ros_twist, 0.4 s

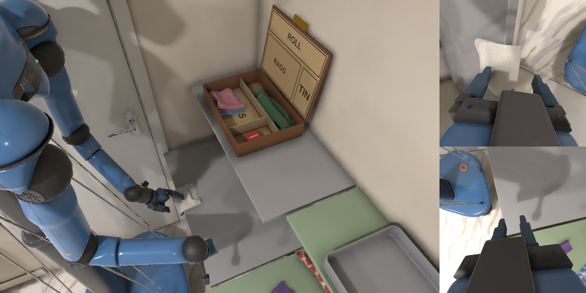R 355 -236 122, 17 27 -95, 98 0 18, 31. L 302 89 -4, 63 -1 -77, -77 2 -63, 90. Base. Camera 303 -669 1196, 20 63 -75, 93 -36 -5

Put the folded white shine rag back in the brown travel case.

right_twist: {linear: {x: 0.000, y: 0.000, z: 0.000}, angular: {x: 0.00, y: 0.00, z: 0.00}}
right_gripper: {position: 0.031}
left_twist: {linear: {x: 0.031, y: -0.001, z: -0.004}, angular: {x: 0.00, y: 0.00, z: 0.02}}
left_gripper: {position: 0.090}
cmd_vel: {linear: {x: 0.000, y: 0.000}, angular: {z: 0.000}}
